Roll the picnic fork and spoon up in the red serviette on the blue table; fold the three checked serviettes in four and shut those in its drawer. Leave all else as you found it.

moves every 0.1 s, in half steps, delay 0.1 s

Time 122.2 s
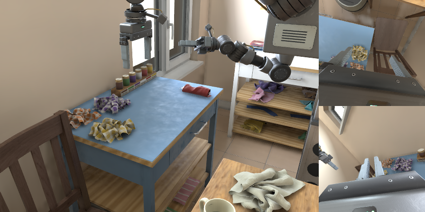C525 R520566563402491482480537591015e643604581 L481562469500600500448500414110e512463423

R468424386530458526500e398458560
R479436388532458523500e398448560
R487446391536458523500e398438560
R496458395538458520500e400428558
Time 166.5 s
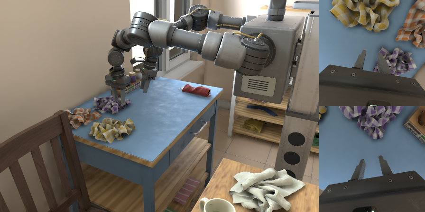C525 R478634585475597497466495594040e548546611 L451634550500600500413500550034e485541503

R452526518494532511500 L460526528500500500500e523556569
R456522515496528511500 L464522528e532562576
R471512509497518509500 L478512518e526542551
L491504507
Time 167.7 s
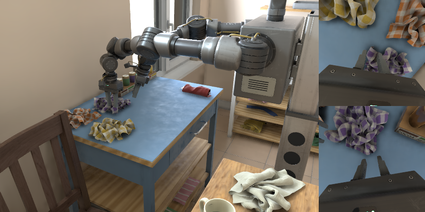C525 R465643589465594500492497600032e546558605 L441643557500600500414500550031e491558521

R488528502502500500500 L498530500500500502500
R488526500 L498528500
R488528500 L498528500
R488526500 L498528500
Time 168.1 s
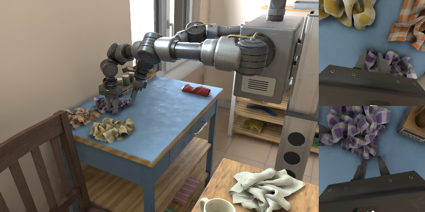C525 R462648589466594500492497600032e545564598 L441649557500600500413500550031e492563522

R492516501 L500518500
hold
hold
hold
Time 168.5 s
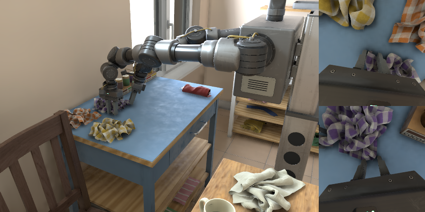C525 R460652589466594500492497600032e544569593 L440653557500600500413500550031e493566523

hold
hold
R500500500 L500500500
R500502500 L500502500
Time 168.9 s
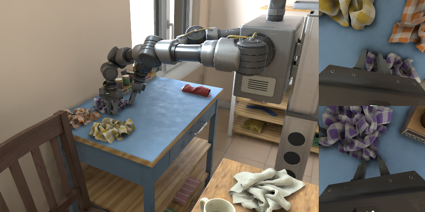C525 R460652589466594501492496600032e544569593 L440653557500600500413500550031e493566523

R500504500 L500504500
R498504500 L500504500
L500504500
R500502498 L502504500
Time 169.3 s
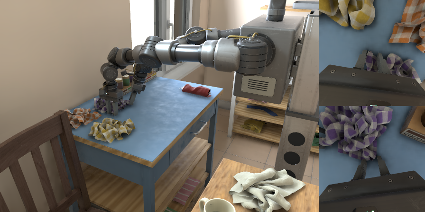C525 R460653589466594501492496600032e544570592 L440653557500600500413500550031e493567523

R500504500 L502506500
R498504500
R498506500500500498495 L500504500500500498496
hold
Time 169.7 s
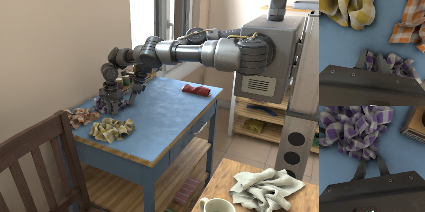C525 R460653589466594500492497600032e544571591 L440653557499600500413499550031e493568523

R500504500 L500506498500500500500
hold
R499506504500500500495 L502506498500500500495
hold
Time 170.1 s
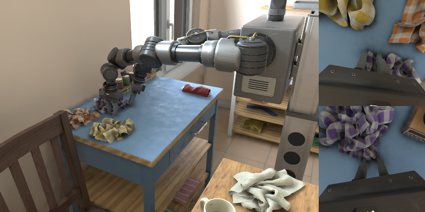C525 R460653589466594500492497600028e544571589 L440653557499600501413499550027e493568523

L502504498
R501504506502500502497 L500504498498500498500
R501504506502500502494 L500506498498500498495
hold
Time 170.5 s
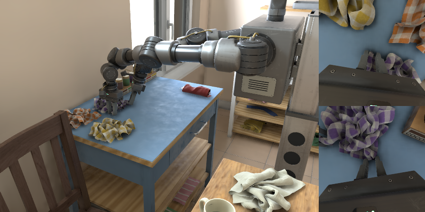C525 R460653589466594499491497600018e544571590 L440653557499600501413499550018e493567523

R499506504
hold
R501506504502500500494 L502506498500500498494
hold
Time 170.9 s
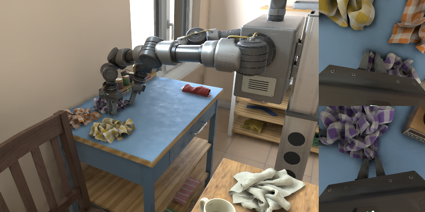C525 R460653589466594500491497600018e544571591 L440653557499600501413499550018e493568523

hold
hold
R501504506502502500494 L502506498498500500494
R501506506502502500494 L502506498498500500494
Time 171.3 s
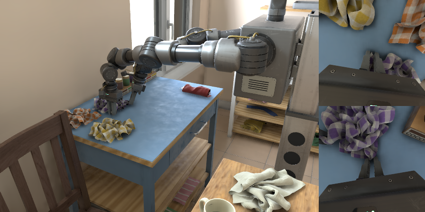C525 R460653588466594500491497600006e544571591 L440653557499600501413499550006e493568523

R501506506502500500495 L502506498
hold
R499506506500500498500 L500504498498500498495
hold
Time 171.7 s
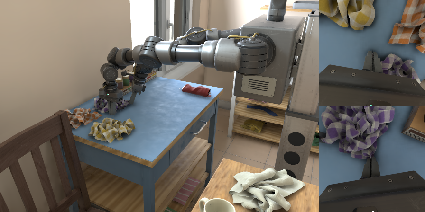C525 R460653589466594500491497600002e544571592 L440653557499600501413499550003e493567522

L500506500
R501504504
hold
R501506504
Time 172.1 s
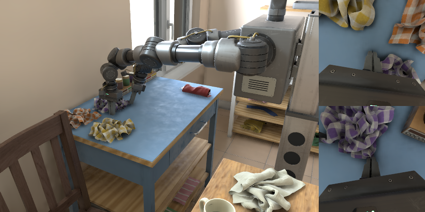C525 R460653589466594500491497600002e544571590 L440653557499600500413499550002e494568523

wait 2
L502504500
hold
L500506500
hold
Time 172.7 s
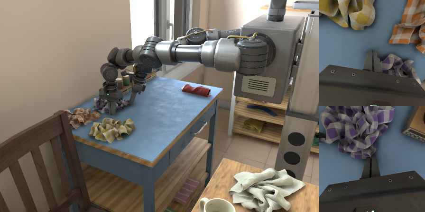C525 R460653589466594500491497600002e544571591 L440653557499600500413499550002e493568523

hold
R512488512508492499500 L506488499502500502500
R523470521512484498500 L512468500503500504500
R527454520512480498500 L515452504503500506500
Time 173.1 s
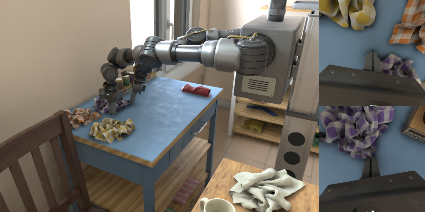C525 R460653589466594500491496599002e544569594 L440653557499600500413499550002e492566521

R531452519514480498500 L517450505503500506500
R531454519514480500500 L516452502505500505500
R529454520514478498500 L514452502505500507500
R531444528514476498500 L517442507505500509500
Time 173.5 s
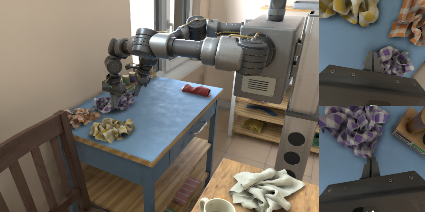C525 R467643594466594506475485596002e546557608 L444643557494600503414493550002e486555510

R532430536514476498500 L522430511508500511500
R535424541516476496500e526422538 L526424512508500513500
R534424539516474496500 L526424512508500513500
R534426539517474495500 L524426512506500511500
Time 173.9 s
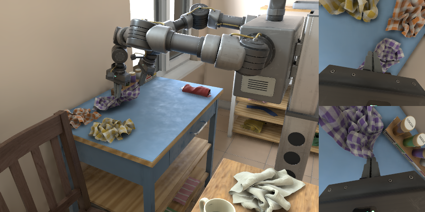C525 R473631600466594509460477589002e551543617 L447631559487599508414485549002e483545500

R535424541517474495500 L522426513506500511500e507446479
R535426541516474496500 L524426514508502513500e511436482
R532422540516474498500 L524424512508500513500e515434481
R528418526514478500500 L522420509508500511500
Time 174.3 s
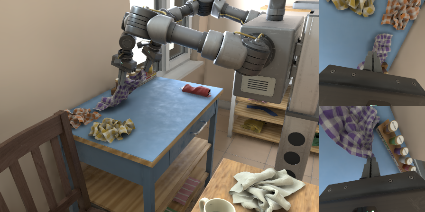C525 R481613610467593515441467574002e558528624 L453613562476596514417473548002e485533495

R523416515514484502500 L517416505506500511500
R520416511514486502500 L515414504506500511500e526432484
R520414511514486502500 L515414504508500511500e530428485
R522412511512484502500 L517412503508500513500
